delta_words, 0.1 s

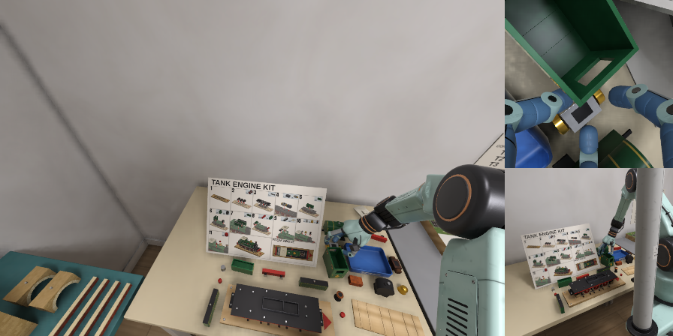R 319 683 372, -45 89 6, -34 -23 91, 37, tips 0 -25 147, 25 14 147, -23 13 146. Base. Camera 716, 0 63 78, 100 0 0

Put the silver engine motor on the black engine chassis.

R left 2 down 4 tipaway 0 close 1t500501500i500500500m500500500
